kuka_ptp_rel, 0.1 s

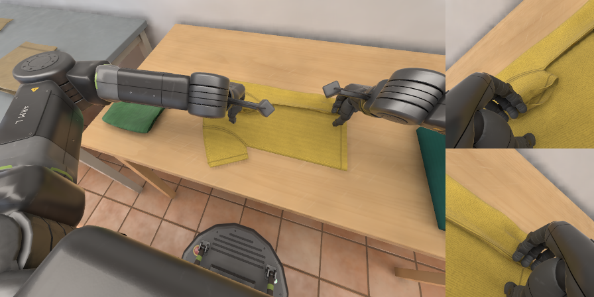R joints 104 47 -99 114 -131 70 -102, 554 -163 30, 7 0 -100, 100 0 7, 29, tips 15 25 124, 21 69 126, 4 69 125, -13 69 122, -28 72 109. L joints 94 43 -89 128 41 -87 86, 485 117 31, 11 0 -99, -99 0 -11, 29, tips 15 -25 125, 21 -69 125, 4 -69 125, -12 -69 121, -27 -71 109. Torso joints 173. Base. Head 18 51. Camera 151 24 436, 45 20 -87, 31 -95 -6

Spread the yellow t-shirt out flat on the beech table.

R: PTP_REL {A1 0.68, A2 0.35, A3 0.44, A4 0.64, A5 1.84, A6 0.75, A7 -0.47}
R: GRIP(29.1)
L: PTP_REL {A1 0.60, A2 0.04, A3 0.84, A4 0.01, A5 2.74, A6 -0.60, A7 -0.54}
L: GRIP(29.1)
